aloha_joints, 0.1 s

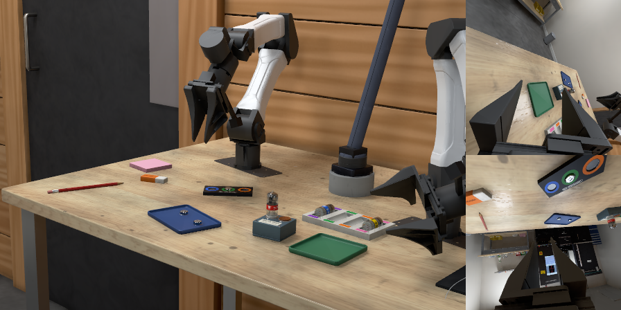R joints 26 -46 144 34 90 -2, 273 -200 971, 68 32 -66, -46 89 -3, 27. L joints -60 -7 152 52 20 113, 294 356 955, 76 -56 -33, -27 -73 62, 75. Camera 1235 1169 1346, -59 -77 -24, -80 61 1
[-1.044, -0.127, 2.654, 0.909, 0.354, 1.980, 1.00, 0.449, -0.808, 2.509, 0.586, 1.574, -0.040, 0.36]

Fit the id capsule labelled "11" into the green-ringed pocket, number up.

[-1.044, -0.127, 2.654, 0.909, 0.354, 1.980, 1.00, 0.362, -0.829, 2.509, 0.554, 1.574, -0.021, 0.36]
